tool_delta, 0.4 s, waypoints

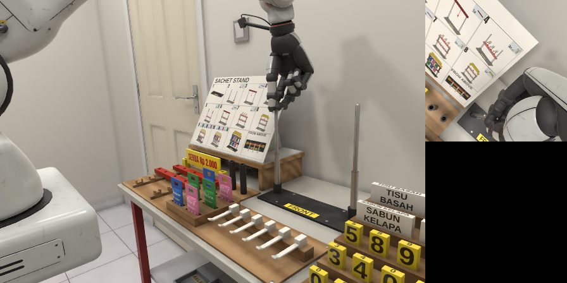R 169 107 869, -31 90 -30, 63 43 64, 0, tips 23 61 175, 32 69 175, 8 66 173, -15 61 79, -31 59 72. Base. Camera 376, -1 22 97, 100 7 0

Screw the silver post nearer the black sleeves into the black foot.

R499504497498535577500t502527488i498493497m500496497r500500500l501499500
